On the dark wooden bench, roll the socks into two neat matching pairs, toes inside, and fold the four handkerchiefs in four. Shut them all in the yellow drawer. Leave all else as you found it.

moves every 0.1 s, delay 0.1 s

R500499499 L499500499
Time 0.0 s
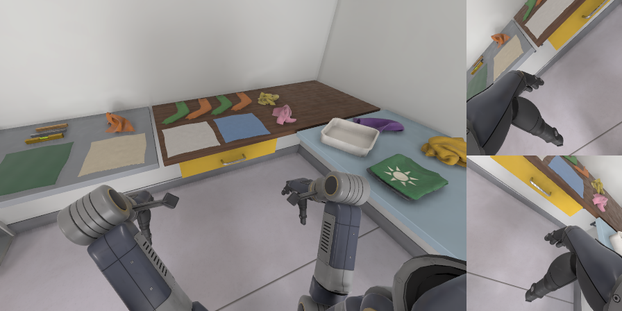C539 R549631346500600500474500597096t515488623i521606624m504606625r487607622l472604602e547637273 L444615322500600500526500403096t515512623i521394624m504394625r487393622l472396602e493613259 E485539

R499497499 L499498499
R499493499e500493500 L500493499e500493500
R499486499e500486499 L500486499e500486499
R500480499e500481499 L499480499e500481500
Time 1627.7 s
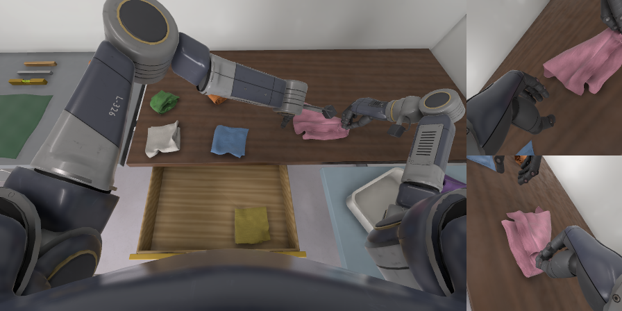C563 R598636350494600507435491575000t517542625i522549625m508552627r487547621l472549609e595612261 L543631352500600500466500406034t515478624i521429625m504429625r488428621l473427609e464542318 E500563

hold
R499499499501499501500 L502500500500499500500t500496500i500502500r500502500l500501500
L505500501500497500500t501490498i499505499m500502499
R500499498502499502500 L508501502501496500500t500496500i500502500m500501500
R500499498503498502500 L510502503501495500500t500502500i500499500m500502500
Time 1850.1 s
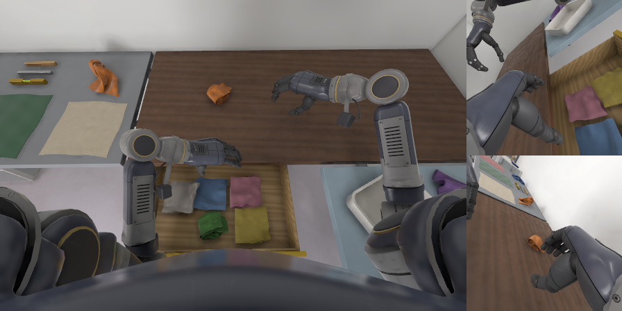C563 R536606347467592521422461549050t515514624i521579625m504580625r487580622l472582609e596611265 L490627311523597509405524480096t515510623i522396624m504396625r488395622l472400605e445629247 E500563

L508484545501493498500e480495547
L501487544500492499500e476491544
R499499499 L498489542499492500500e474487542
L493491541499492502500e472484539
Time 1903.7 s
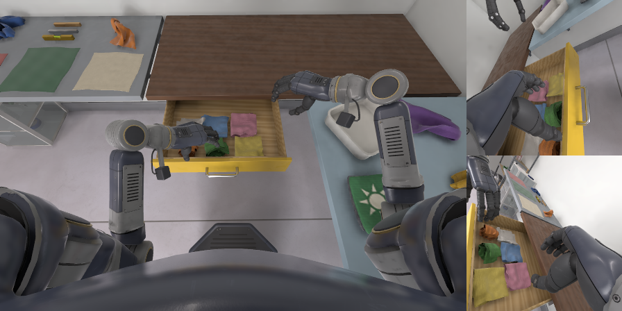C564 R536608345467592522423461550050t515514624i521579625m504580625r487580622l472582609e595612262 L475634321511599509414514451090t515506625i521401625m504401626r488400622l472400605e440630244 E500563

L506510488488487496500
L505509487489488497500
L504509487490490498500e521497490
L504508488491492499500
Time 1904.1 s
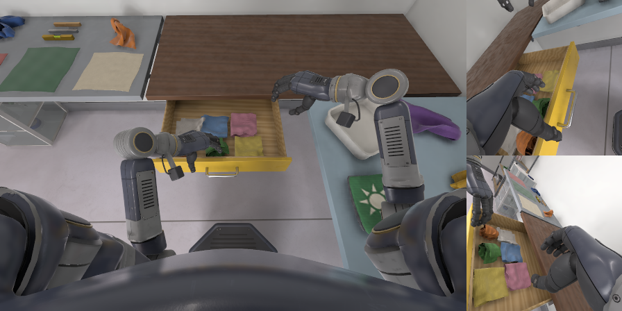C564 R537608345467592522423461550050t515514624i521579625m504580625r487580622l472582609e595612262 L477638315515599494425507434090t515506625i521401625m504401626r488400622l472400605e453629238 E500563

L503507489492494499500
L501505491494495499500
L501503494496496499500
L501501497
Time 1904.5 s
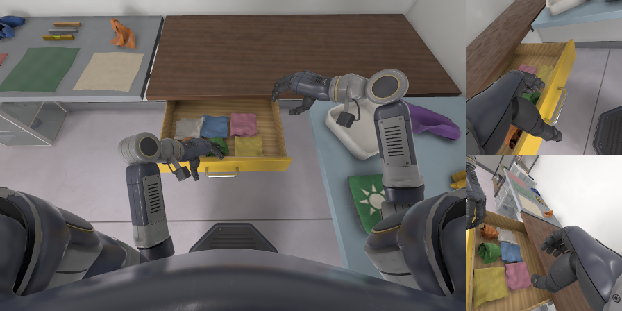C564 R536608346467592522423461550050t515514624i521579625m504580625r487580622l472582609e595612263 L478641311517597485431501427090t515506625i521401625m504401626r488400622l472400605e457628235 E500563

hold
L499500499
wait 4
L498499499
hold
hold
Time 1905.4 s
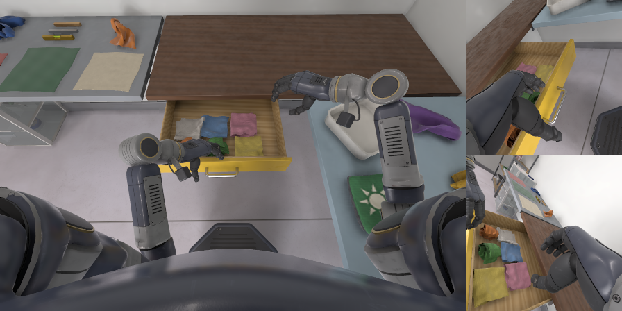C564 R536608346467592522423461550050t515514624i521579625m504580625r487580622l472582609e595612262 L478641311517597485431501427090t515506625i521401625m504401626r488400622l472400605e458628235 E500563

hold
hold
Le488502501
hold
Le486502501
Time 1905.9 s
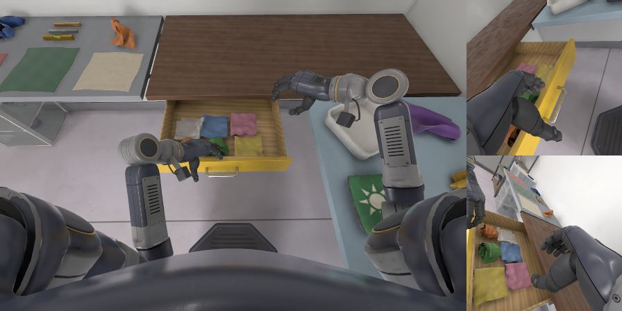C564 R536608346467592522423461550050t515514624i521579625m504580625r487580622l472582609e595612263 L478641311517597485431501427090t515506625i521401625m504401626r488400622l472400605e455629235 E500563

hold
L500499499500500500500e489500501
Le489500501
hold
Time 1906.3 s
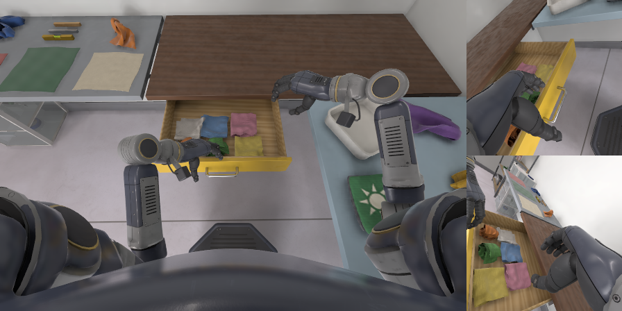C564 R536607346467592522423461550050t515514624i521579625m504580625r487580622l472582609e595612262 L478640311517597485431501427090t515506625i521401625m504401626r488400622l472400605e450629235 E500563

Le493501501
hold
hold
Le494500501
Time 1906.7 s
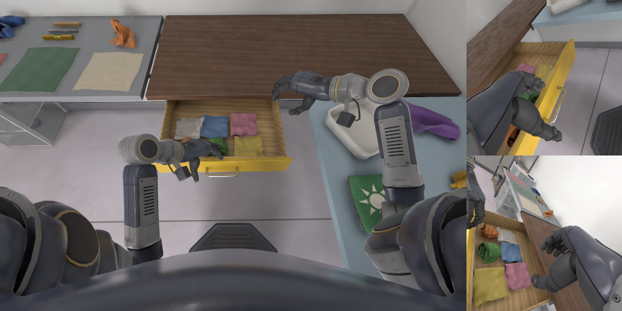C564 R536607346467592522423461550050t515514624i521579625m504580625r487580622l472582609e595612263 L478640311517597485431501427090t515506625i521401625m504401626r488400622l472400605e448629235 E500563

L500500498501500500500t500493500i500508500m500506499r500507500l501506503
L501501495503498500500t500489500i500513500m500511500r500511500l501510504
L500503493504496499500t500490500i500512500m500512500r500511500l500510504
L501503492505496499500t500490500i500512500m500512500r500511500l500510502
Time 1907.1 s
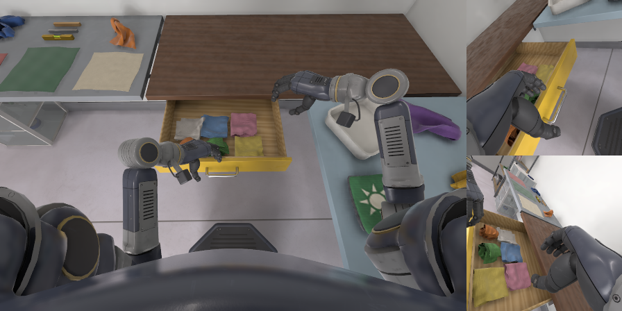C564 R536607345467592522423461550050t515514624i521579625m504580625r487580622l472582609e595612262 L479641309518598489433504425069t515496625i521413625m504411626r488410622l473409609e449628230 E500563

L501503492505496499500t500490500i500512500m500512500r500512500l500513501e505492476
L501503492505496499500t500491500i500512500m500512500r500512500l500511500
L502504492506496499500t500491500i500512500m500512500r500512500l500509499
L502504492507495499500t500491500i500505500m500506500r500511500l500508499
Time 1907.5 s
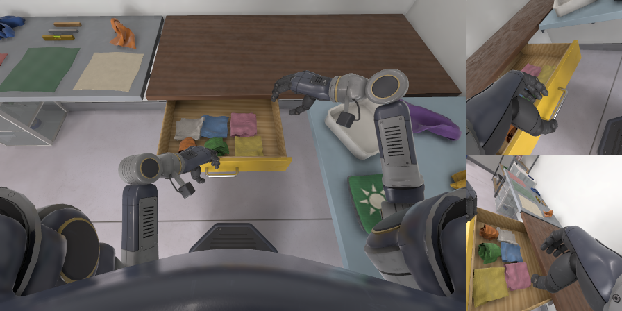C563 R536608346467592522423461550050t515514624i521579625m504580625r487580622l472582609e595612263 L479643307520598498438511422042t515485625i521428625m504426626r488425622l473424609e452624218 E500563

L502505491508494499500t500490500i500505500m500506500r500506500l500504500
L502506491509493498500t500497499i500504499m500503499r500503500l500503500
L503507491510493498500t501486496i499510498m500507498
L504508491510492498500t500497499i500501500m500501500
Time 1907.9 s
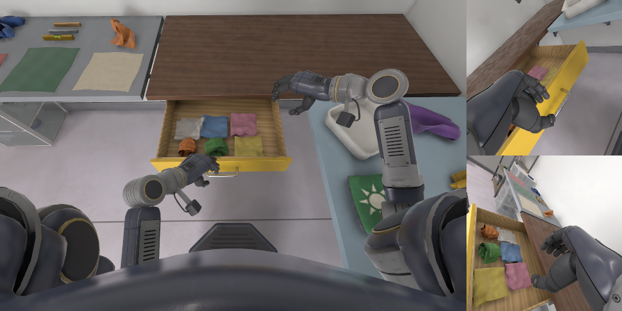C563 R536608346467592522423461550050t515514624i521579625m504580625r487580622l472582609e595612263 L480645304522597513447523419025t515474624i521435625m504433625r488432622l473429609e456614202 E500563

L504509492511492498500t501487497i500505499m500503499
L504510493512491498500t499504502i500495501m500498501
L504511493512491498500i500496501
L504511494512490498500t499506502
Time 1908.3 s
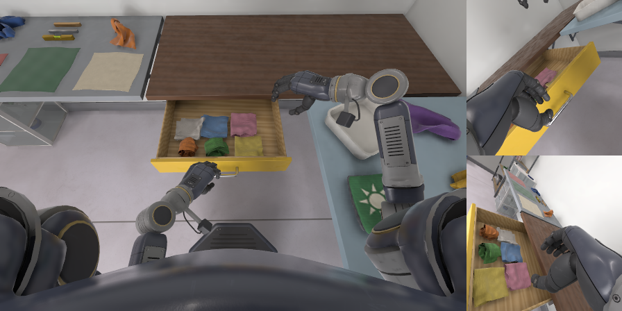C563 R536608346467592522423461550050t515514624i521579625m504580625r487580622l472582609e595612263 L483650302523592532459539418023t515472624i521434625m504433625r488432622l473430609e454602189 E500563

L504512495513490498500
L504513496513490498500
L502514497512490498500
L503513497512490498500e445516527
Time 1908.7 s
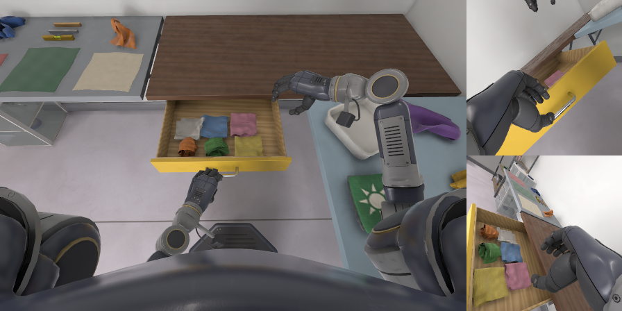C563 R536608346467592522423461550050t515514624i521579625m504580625r487580622l472582609e595612263 L484655301520584551472554421026t515473624i521433626m504433625r488432622l473430609e429602191 E500563

L504512498512490498500e468516526
L505511498512490498500
L505510499511491498500
L505511501510492499500
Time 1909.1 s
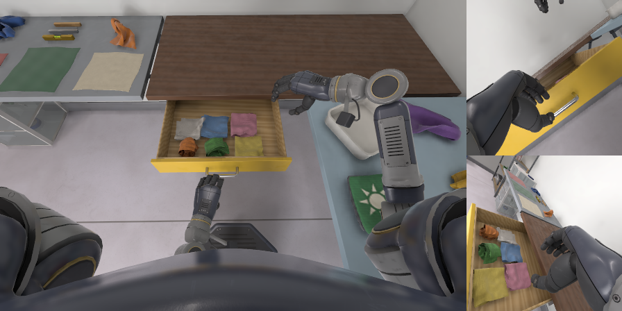C563 R537608346467592522423461550050t515514624i521579625m504580625r487580622l472582609e595612263 L487661300514573567485568428026t515473624i521433626m504433625r488432622l473430609e421609200 E500563

L504511504509493499500
L503510506508494499500
L503509506508494500500
L503509507507495500500
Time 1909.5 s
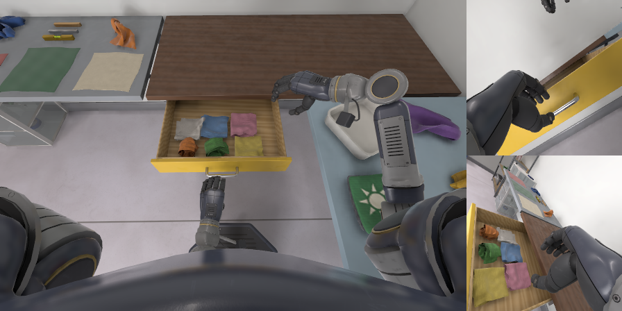C563 R536608346467592522423461550050t515514624i521579625m504580625r487580622l472582609e595612263 L488665303508563577493577437026t515473624i521433626m504433625r488432622l473430609e426616207 E500563

L503508507506495499500
L502507506505496499500
L502507505504496500500
L502506505504497500500
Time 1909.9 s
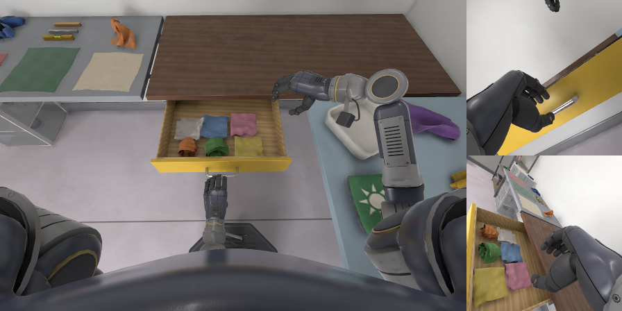C563 R536608346467592522423461550050t515514624i521579625m504580625r487580622l472582609e595612263 L489668306503557582498582443026t515473624i521433626m504433625r488432622l473430609e431621213 E500563

L501505504503497500500
hold
L500500500501500499500
hold
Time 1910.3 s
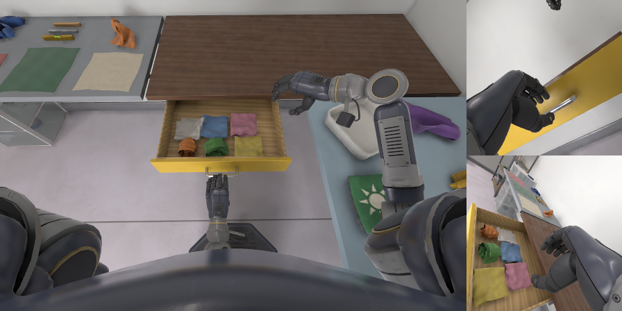C563 R536608346467592522423461550050t515514624i521579625m504580625r487580622l472582609e595612263 L489669308501554584500584446026t515473624i521433626m504433625r488432622l473430609e433622216 E500563

L499500500500500500500
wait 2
L500500500
L500501501
L499502503
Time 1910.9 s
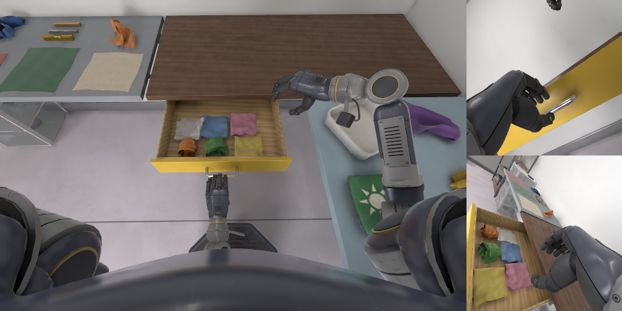C563 R536608346467592522423461550050t515514624i521579625m504580625r487580622l472582609e595612263 L489670308501554584499584446026t515473624i521433626m504433625r488432622l473430609e433623216 E500563

L499502504
L500502504
L500503504
L499503504
